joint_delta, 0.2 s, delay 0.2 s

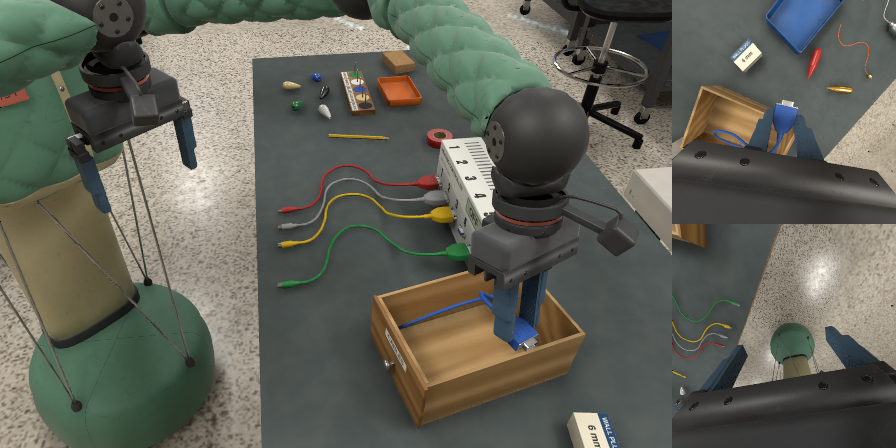R joints 106 35 -85 115 -72 98 -99, 640 -44 300, 0 0 -100, 0 -100 0, 110. L joints 104 22 -103 59 104 -76 22, 1060 132 227, 21 -13 -97, -23 -97 8, 30. Torso joints 616. Camera 1176 -274 693, -52 55 -66, 73 69 0

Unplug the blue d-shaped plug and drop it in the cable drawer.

R499500499501499499500500 L448532531541533501354470 T502
